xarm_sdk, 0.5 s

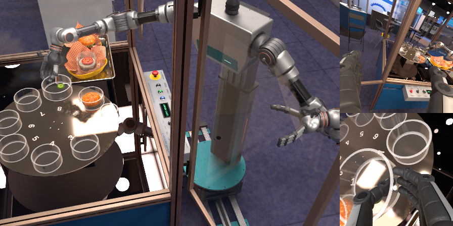R 752 -590 1091, 61 26 -75, 12 -96 -24, 1, tips 0 -11 144, 23 2 144, 0 9 146, -23 9 146. L 416 527 1335, 71 -69 -14, -64 -72 28, 126, tips 0 76 145, 23 -74 147, 0 -74 147, -23 -74 147. Base. Camera 1457 949 2404, -52 -49 -70, -70 71 2
right.set_servo_cartesian([752.4, -589.9, 1090.6, -162.5, -38.5, -4.2])
right.set_gripper_position(10)
right.move_thumb(0.0, -10.6, 143.6)
right.move_index(23.0, 2.1, 144.1)
right.move_middle(0.0, 8.5, 146.2)
right.move_ring(-23.0, 9.2, 146.2)
left.set_servo_cartesian([415.9, 527.0, 1334.9, 116.8, -71.9, 20.4])
left.set_gripper_position(850)
left.move_thumb(0.0, 75.7, 144.9)
left.move_index(23.0, -74.1, 146.5)
left.move_middle(0.0, -74.1, 146.5)
left.move_ring(-23.0, -74.1, 146.5)
base.move(0.0, 0.0, 0.0)

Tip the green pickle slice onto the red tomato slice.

right.set_servo_cartesian([729.7, -606.6, 1147.1, -169.4, -36.3, 11.8])
right.set_gripper_position(0)
right.move_thumb(0.0, 10.2, 131.6)
right.move_index(23.0, -4.7, 140.3)
right.move_middle(0.0, -5.3, 140.4)
right.move_ring(-23.0, -4.3, 140.0)
left.set_servo_cartesian([415.7, 527.4, 1334.8, 116.8, -71.9, 20.4])
base.move(-0.1, -0.1, 0.0)
